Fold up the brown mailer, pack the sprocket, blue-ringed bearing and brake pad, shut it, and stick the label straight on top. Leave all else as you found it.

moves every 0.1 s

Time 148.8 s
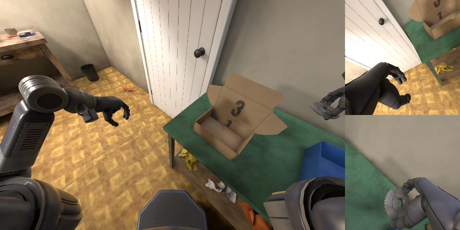C550 R650585326502600502556497583076t515501625i523593625m506591625r490543556l478542551e626576237 L445598318500600500444500417031t515477625i524431625m507430626r490460566l478461559e382594259 E500550

R475468473500491501500e500491484
R468480469499489501500e498499481
R462491467499487500500e496506477
R459497466500486500500e494512477
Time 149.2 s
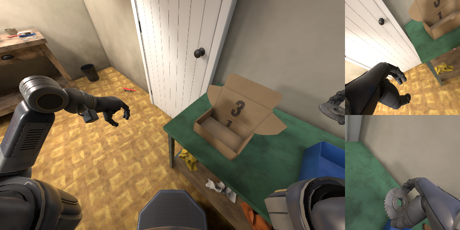C550 R637576313502600502542497591076t515501625i523593625m506591625r490543556l478542551e625575228 L445598319500600500444500417031t515477625i524431625m507430626r490460566l478461559e382595259 E500550

R458498465500485501500e492514477
R458499465499485501500e492513480
R458499465499485501500e491514481
R458499469500485501500e492515489
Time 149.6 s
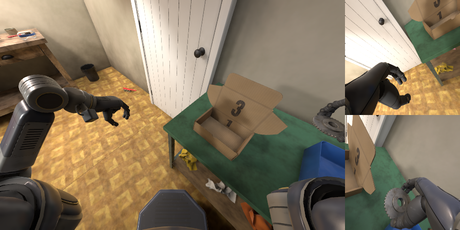C550 R620576298502600502521498598076t515501625i523593625m506591625r490543556l478542551e621581219 L445598319500600500444500417031t515477625i524431625m507430626r490460566l478461559e382594259 E500550

R457498476500484501500e495514497
R455499489499484501500e501507508
R452499503499483501500t501537496m500483498e506499517
R450499513499482502500e510494525
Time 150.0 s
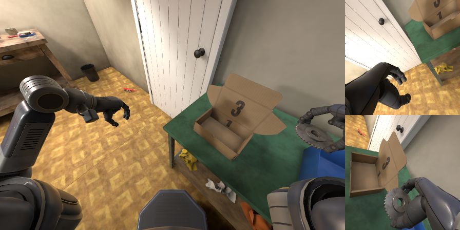C550 R600576292502600502497498600076t515501625i523593625m506591625r490543556l478542551e621585221 L445598319500600500444500417031t515477625i524431625m507430626r490460566l478461559e382595259 E500550

R450498518499482501500e512491531
R450499520499483501500e511487535
R451499520500483501500
R454504520500483501500
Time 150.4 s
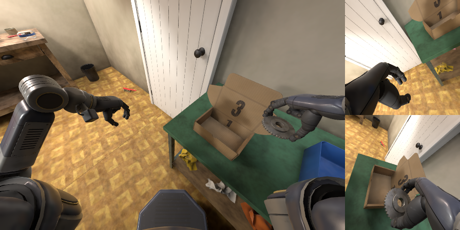C550 R579576300501600500470500595076t514501625i524592625m506591625r490543556l478542551e625579236 L445598319500600500444500417031t515477625i524431625m507430626r490460566l478461559e382594259 E500550

R458512522500485500500
R464521524500488500500
R469529525500489501500e494514527
R473533525501490501500e492519521
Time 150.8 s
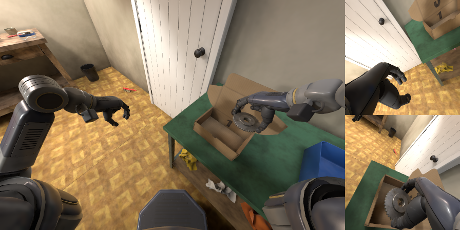C550 R562585311501600499452501587076t514501625i524592625m506591625r490543556l478542551e624581251 L445598319500600500444500417031t515477625i524431625m507430626r490460566l478461559e382594259 E500550

R475533524501491501500e490520521
R479527520501493500500e491516518
R486518514501495500500e493511512
R493509507e496507506
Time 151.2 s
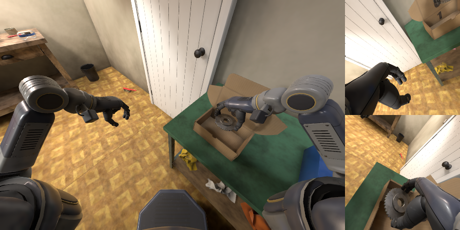C550 R553597319500600500442500581076t514501625i524592625m506591625r490543556l478542551e620588259 L445598318500600500444500417031t515477625i524431625m507430626r490460566l478461559e382595258 E500550

Re499503502
R500499499500500500500
hold
hold
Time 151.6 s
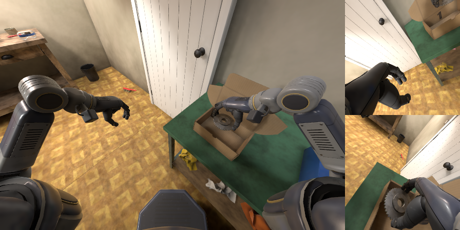C550 R552598320500600500441500581076t514501625i524592625m506591625r490543556l478542551e620588259 L445598318500600500444500417031t515477625i524431625m507430626r490460566l478461559e382594258 E500550

hold
hold
Rt503537496
R501499498
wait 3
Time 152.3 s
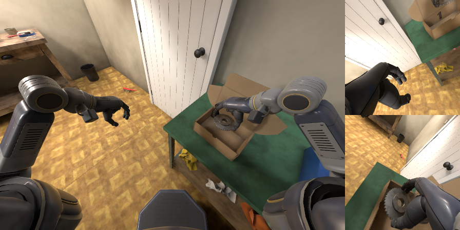C550 R553598320500600500441500581076t514501625i524592625m506591625r490543556l478542551e620589259 L445598318500600500444500417031t515477625i524431625m507430626r490460566l478461559e382594259 E500550

B501502496
B502508485
B505517471
B508525457
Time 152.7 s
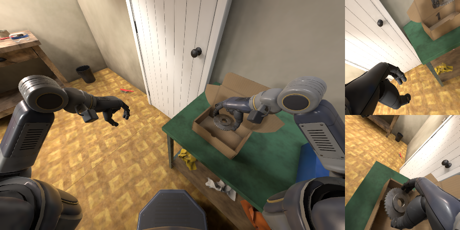C550 R552598320500600500441500581076t514501625i524592625m506591625r490543556l478542551e619589259 L444597319500600500444500417031t515477625i524431625m507430626r490460566l478461559e381594259 E500550

R496498500 B510532446
B512536437
B514539431
B514540428
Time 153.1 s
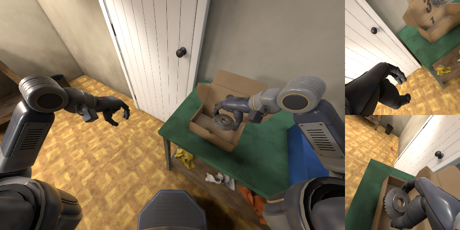C550 R552598320500600500441500581076t514501625i524592625m506591625r490543556l478542551e620588260 L445598319500600500444500417031t515477625i524431625m507430626r490460566l478461559e382595259 E500550

B514540429
B513538433
B512534440
B509528449
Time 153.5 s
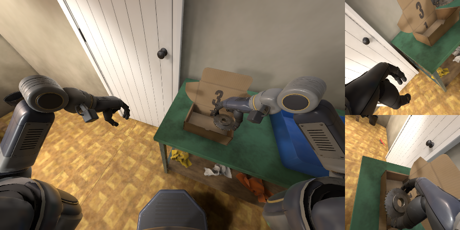C550 R553598320500600500441500581076t514501625i524592625m506591625r490543556l478542551e621588259 L445598319500600500444500417031t515477625i524431625m507430626r490460566l478461559e383594259 E500550

Rt504537496i499478499 B507522461
B504514475
B502506489
hold
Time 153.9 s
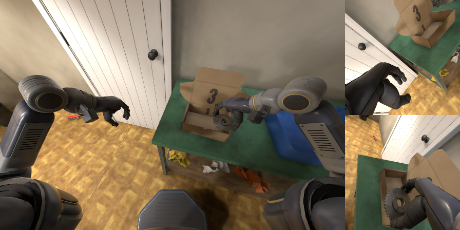C550 R553598320500600500441500581076t515501625i524592625m506590625r490543556l478542551e621588259 L445598318500600500444500417031t515477625i524431625m507430626r490460566l478461559e383594258 E500550

hold
hold
hold
hold
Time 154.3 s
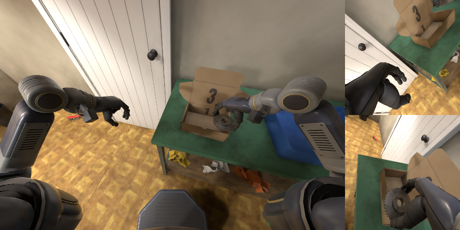C550 R552598320500600500441500581076t515501625i524592625m506590625r490543556l478542551e620588259 L445598318500600500444500417031t515477625i524431625m507430626r490460566l478461559e382594259 E500550

R501504507500503500500
R503510517500507500500
R504518529500513500500
R505523537501516500500
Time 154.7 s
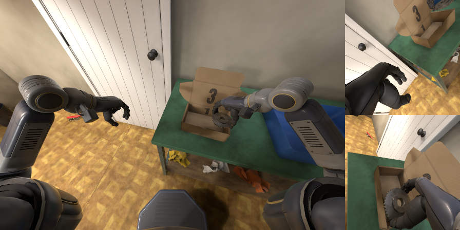C550 R553603328500600499451501587076t516501625i524592625m506590625r490543556l478542551e618590262 L445598319500600500444500417031t515477625i524431625m507430626r490460566l478461559e382594259 E500550

R504520533501514500500t501537496m500484498
R503513522501509500500
R501506510501505500500e499500504
hold
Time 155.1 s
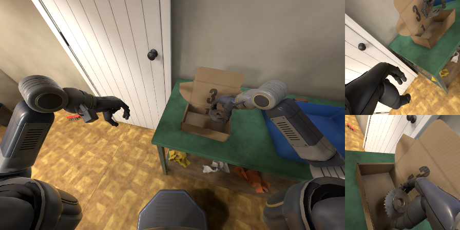C550 R555610338500600500464500593076t514501624i524592625m506590625r490543556l478542551e616592265 L445598318500600500444500417031t515477625i524431625m507430626r490460566l478461559e382594258 E500550

hold
hold
R501502501
R502508502
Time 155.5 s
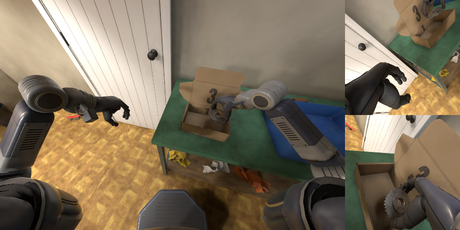C550 R555611339500600500465500593076t514501624i524592625m506590625r490543556l478542551e616592265 L445598318500600500444500417031t515477625i524431625m507430626r490460566l478461559e382594258 E500550

R502517503
R502525504
R501532502
R500534500e494517487
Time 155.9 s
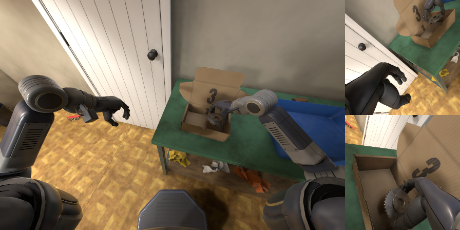C550 R556622340500600500464500593076t514501624i524592625m506590625r490543556l478542551e614599262 L445598318500600500444500417031t515477625i524431625m507430626r490460566l478461559e382594258 E500550

R500531499
R500526499
R499520499
R500514499t504537496
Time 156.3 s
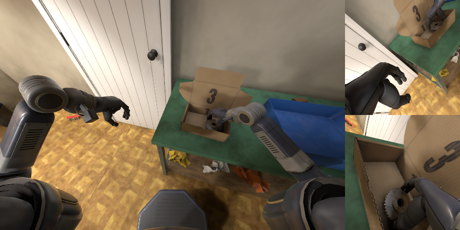C550 R555634341500600500464500593076t514501624i524592625m506590625r490543556l478542551e611605257 L445598318500600500444500417031t515477625i524431625m507430626r490460566l478461559e382595258 E500550

R500508498
R500504499500500500500
hold
hold
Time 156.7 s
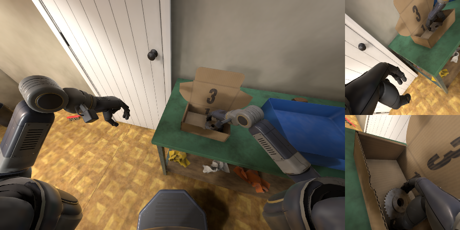C550 R556637341500600501464500593076t516500624i524592625m506590625r490543556l478542551e611607256 L445598318500600500444500417031t515477625i524431625m507430626r490460566l478461559e382595259 E500550

hold
R500501499t501519501i499489501m500492500
Rt500501500i500500501m500500501
Rt500499500i500502500m500502500
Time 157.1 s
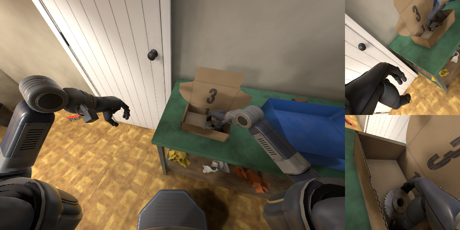C550 R556637341500600501464499593078t516499624i524592626m506590625r490543556l478542551e611607256 L445598319500600500444500417031t515477625i524431625m507430626r490460566l478461559e382595259 E500550

Rt500498500i500503500m500503500
Rt500497500i500503499m500504500
Rt500494500i500507500m500510500r500499502l500499501
Rm500512500r501497503l501497503
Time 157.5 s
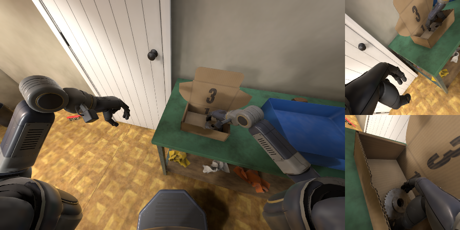C550 R556637341500600501464499593087t515494624i524598625m506594625r490543556l478542551e611607256 L445598319500600500444500417031t515477625i524431625m507430626r490460566l478461559e382595259 E500550

Rt500498500m500512500r500499505l500499504
Rr500499504l500499503
Rm500504500l500501504
R500499499r500500502l501499504
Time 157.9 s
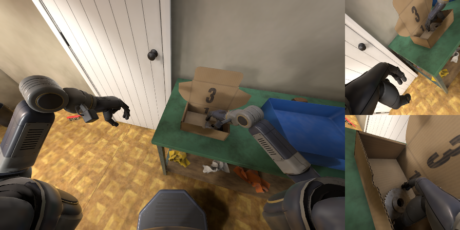C550 R556637341500600501464499593096t516492624i524601626m507605625r490541561l478540556e611607256 L445598319500600500444500417031t515477625i524431625m507430626r490460566l478461559e382595259 E500550

R500495499m500501500r500500502l501499504
R500486499t499501500r500500504
R500475499t499507502i499497501m500496501r500500502l501500500
R500464498t499500500i499500500m500496500r500500502l500500501e509480514
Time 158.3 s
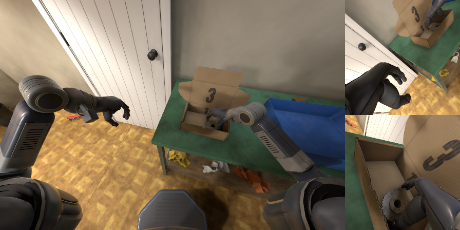C550 R556631340500600500464500593094t515494625i524601626m507605625r490541565l479539559e612604258 L445598318500600500444500417031t515477625i524431625m507430626r490460566l478461559e382595258 E500550

R499456497e511475517
R498453491500498500500t500497499e511474514
R495453480500494500500
R493457469500489500500
